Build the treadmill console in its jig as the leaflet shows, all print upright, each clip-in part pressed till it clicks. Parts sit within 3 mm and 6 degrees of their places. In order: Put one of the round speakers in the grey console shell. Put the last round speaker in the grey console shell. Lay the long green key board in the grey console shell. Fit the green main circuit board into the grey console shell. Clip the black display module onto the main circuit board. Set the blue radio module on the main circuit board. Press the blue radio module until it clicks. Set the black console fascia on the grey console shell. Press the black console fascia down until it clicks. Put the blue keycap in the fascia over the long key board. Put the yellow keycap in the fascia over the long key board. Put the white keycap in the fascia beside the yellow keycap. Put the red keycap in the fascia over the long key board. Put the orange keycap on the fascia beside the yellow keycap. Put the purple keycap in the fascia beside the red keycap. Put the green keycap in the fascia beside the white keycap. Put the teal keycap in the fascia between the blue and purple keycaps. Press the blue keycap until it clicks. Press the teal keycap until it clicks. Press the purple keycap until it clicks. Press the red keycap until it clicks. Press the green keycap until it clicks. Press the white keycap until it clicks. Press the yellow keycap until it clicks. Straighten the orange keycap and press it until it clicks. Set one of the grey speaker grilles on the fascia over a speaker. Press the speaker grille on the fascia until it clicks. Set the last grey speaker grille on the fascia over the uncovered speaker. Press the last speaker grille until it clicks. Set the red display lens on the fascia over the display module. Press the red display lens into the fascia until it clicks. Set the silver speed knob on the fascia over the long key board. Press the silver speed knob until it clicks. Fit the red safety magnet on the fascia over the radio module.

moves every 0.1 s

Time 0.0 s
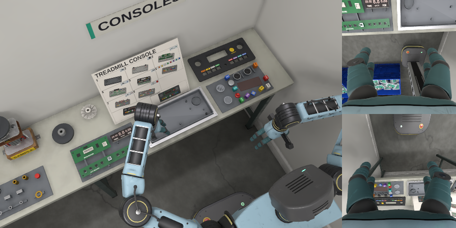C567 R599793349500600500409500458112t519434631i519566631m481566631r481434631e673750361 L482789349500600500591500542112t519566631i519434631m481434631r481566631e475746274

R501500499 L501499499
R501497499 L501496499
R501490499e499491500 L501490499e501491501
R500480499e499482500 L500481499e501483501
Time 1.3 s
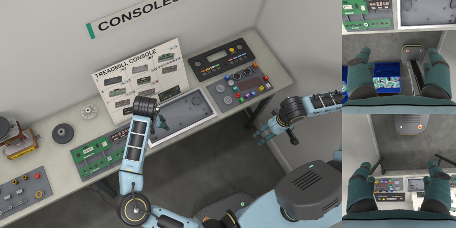C567 R599780349500600500409500458112t519434631i519566631m481566631r481434631e673737361 L481777349500600500591500542112t519566631i519434631m481434631r481566631e475734274

hold
B504502500
B513507501
B524513502
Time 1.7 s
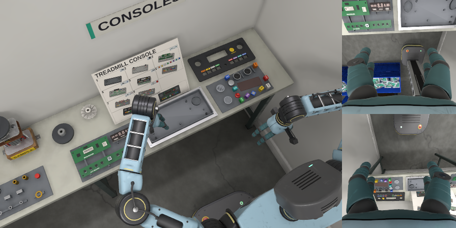C567 R597780351500600500409500458112t519434631i519566631m481566631r481434631e671737363 L480776351500600500591500542112t519566631i519434631m481434631r481566631e473734275

B533518503
B541522504
B548526505
B553529505
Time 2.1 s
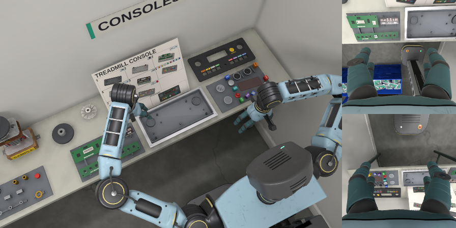C567 R581780362500600500410500457112t519434631i519566631m481566631r481434631e656737375 L464776361500600500590500543112t519566631i519434631m481434631r481566631e458734285

B555531505
B556531506
B555530506
B552528505
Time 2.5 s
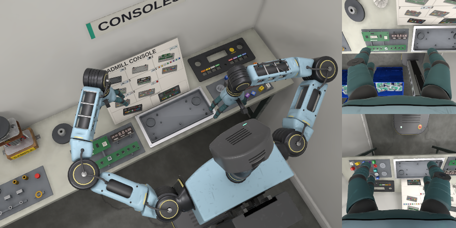C567 R555780379500600500410500456112t519434631i519566631m481566631r481434631e632737392 L438777376500600500590500544112t519566631i519434631m481434631r481566631e436734299

B547525504
B540521504
B532517503
B522512502
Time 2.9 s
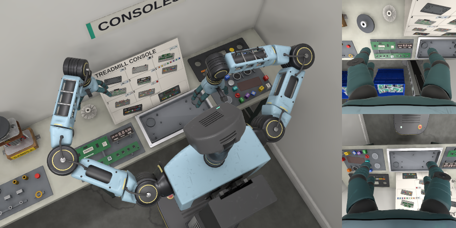C567 R540780390500600500411500455112t519434631i519566631m481566631r481434631e615737404 L422777385500600500589500545112t519566631i519434631m481434631r481566631e420734308

B512507501
hold
hold
hold
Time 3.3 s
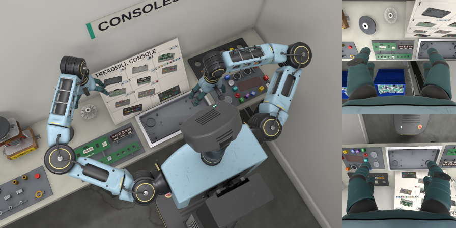C567 R539780390500600500411500455112t519434631i519566631m481566631r481434631e612737406 L421776385500600500589500545112t519566631i519434631m481434631r481566631e417734310

hold
hold
hold
hold
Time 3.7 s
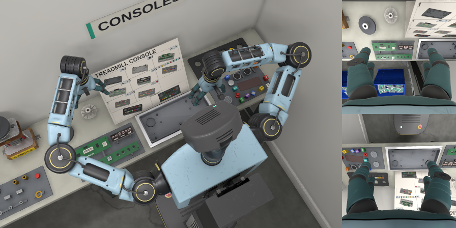C567 R538780391500600500411500455112t519434631i519566631m481566631r481434631e612737406 L421777386500600500589500545112t519566631i519434631m481434631r481566631e417734310

hold
hold
L501500499500499500500
L502503498500495499500
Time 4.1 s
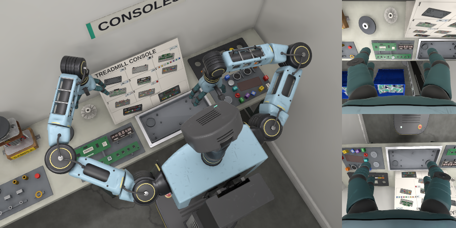C567 R538780391500600500411500455112t519434631i519566631m481566631r481434631e612737406 L421777386500600500589500546112t519566631i519434631m481434631r481566631e417734310

L504506495500489498500
L506509492499482497500e495511496
L508511489499476497500e493517495
L509514487498469496500e493518493
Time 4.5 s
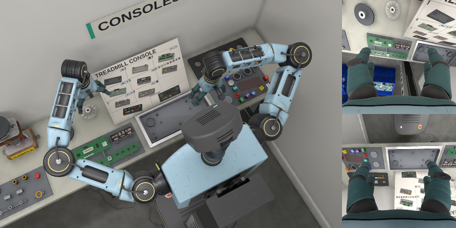C567 R538780391500600500411500455112t519434631i519566631m481566631r481434631e612737406 L423780383503600499576498565112t519566631i519434631m481434631r481566631e416737309

L510515484498463496500e492521489
L511516482497458495500e492522485
L510516479496453495500e492524483
L510516476495448496500e493523479
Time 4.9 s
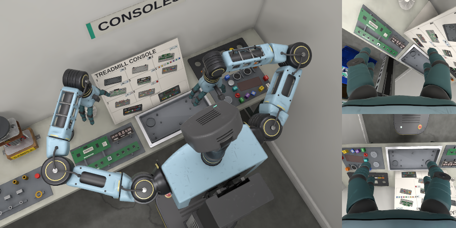C567 R538780391500600500411500455112t519434631i519566631m481566631r481434631e612737406 L426786377509600500534497594112t519566631i519434631m481434631r481566631e413745304

L508514473495444497500e494523477
L507513471494441498500e496520476
L505511470494440499500e497519474
L504510469493439499500e498518473
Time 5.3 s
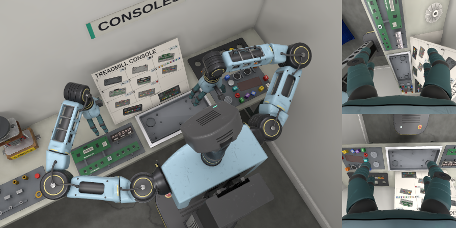C567 R538780391500600500411500455112t519434631i519566631m481566631r481434631e612738406 L429790367511599501465503594112t519566631i519434631m481434631r481566631e411752294

L503508469493439501500e500513473
L502508469494440502500e501511473
L501506470494443503500e502508473
Re499500500 L501504472495447503500e503507476
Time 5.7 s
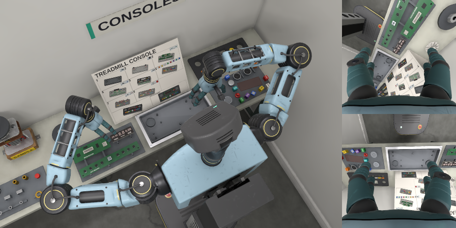C567 R538780391500600500411500455112t519434631i519566631m481566631r481434631e612738406 L429793357508600501412506547112t519566631i519434631m481434631r481566631e411756284

L501503474496452504500e503503479
L501503477497457504500e503501481
L500502480497463504500e503500484
L500501484498470503500e502500488
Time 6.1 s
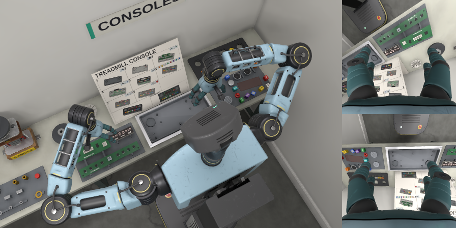C567 R538780391500600500411500455112t519434631i519566631m481566631r481434631e612737406 L428794349502600501400502498112t519566631i519434631m481434631r481566631e413757276

L501500488498477503500
L501500492499485502500
L501499495
hold
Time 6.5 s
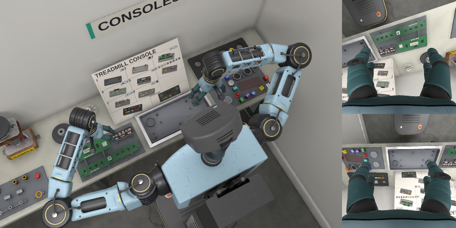C567 R538780391500600500411500455112t519434631i519566631m481566631r481434631e612737406 L428794346500600500402500480112t519566631i519434631m481434631r481566631e414757274

hold
L501500499500500500500
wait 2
R501500500
R501500502498499502500
R501501505496498504500e508512501
R501502509493497507500e513522501
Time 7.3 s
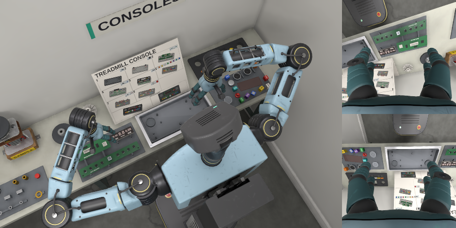C567 R538780391498600498411497454112t519434631i519566631m481566631r481434631e613739406 L428794346500600500402500480112t519566631i519434631m481434631r481566631e414757273

R503505514491496510500e519528498
R507507521490496513500e525534493
R513510528491497514500e531535487
R522514534493498514500e537535480
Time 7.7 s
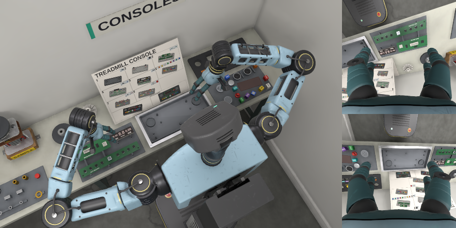C567 R539782398485598486415480451112t519434631i519566631m481566631r481434631e621750404 L428794346500600500402500480112t519566631i519434631m481434631r481566631e414756273

R532518540495499513500e540529473
R544521543499500510500e541522465 Le500501502
R554523544502501506500e540511461
R564523542506501501500
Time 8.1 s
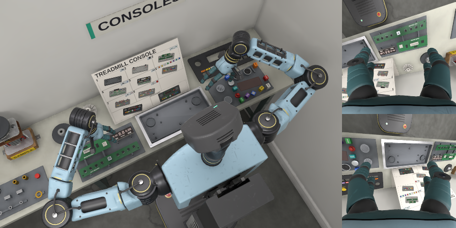C567 R553789412472594482419467451112t519434631i519566631m481566631r481434631e636758392 L428794346500600500402500480112t519566631i519434631m481434631r481566631e414757273

R569521538508500497500e531489459
R572516533510497492500
R570510527510495488500
R564504522510493486500
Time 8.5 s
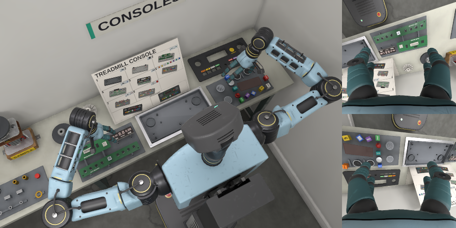C567 R577796425478597491419476447112t519434631i519566631m481566631r481434631e645754379 L428794346500600500402500480112t519566631i519434631m481434631r481566631e414756273

R555499518509491485500e504456479
R544495515507491485500e500450484
R535493512506490486500e494447490
R525492510505490487500e492458496 L500499499
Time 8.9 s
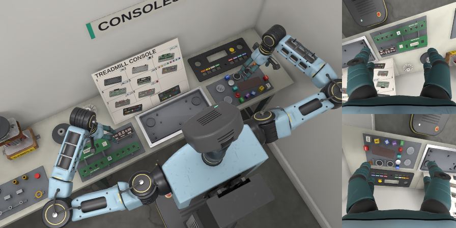C567 R594795430493600498421493439112t519434631i519566631m481566631r481434631e647743372 L429794346500600500402500480112t519566631i519434631m481434631r481566631e414756273

R513495506503493492500e494478499
hold
hold
hold
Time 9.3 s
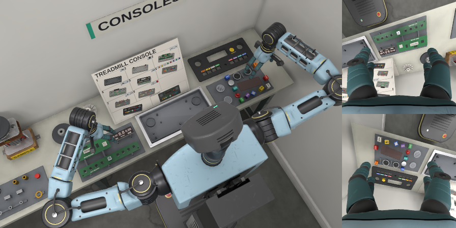C567 R598794432500600500425500434112t519434631i519566631m481566631r481434631e645738372 L428794347500600500402500480112t519566631i519434631m481434631r481566631e414756273

hold
hold
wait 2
R501499498
hold
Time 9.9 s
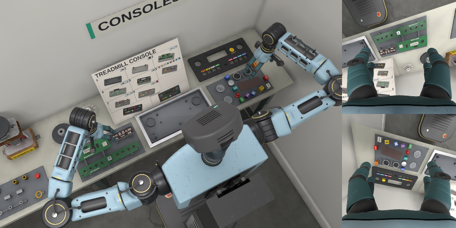C567 R598794432500600500425500434112t519434631i519566631m481566631r481434631e645737372 L428794347500600500402500480112t519566631i519434631m481434631r481566631e414756273

hold
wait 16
Rt500498499i500503499m500503499r500498499
Rt500490495i500511495m500511495r500489495
Rt500480489i500520489m500520489r500480489
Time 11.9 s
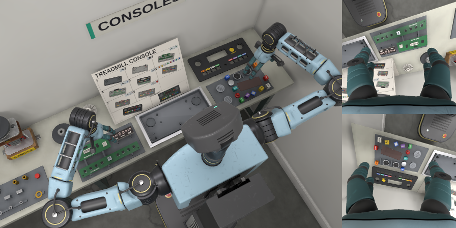C567 R598794432500600500425500434112t519429629i519571629m481571629r481430629e645737372 L428794347500600500402500480112t519566631i519434631m481434631r481566631e414756273

Rt500475484i500525484m500525484r500475484
Rt500480486i500520485m500520485r500479485
hold
hold
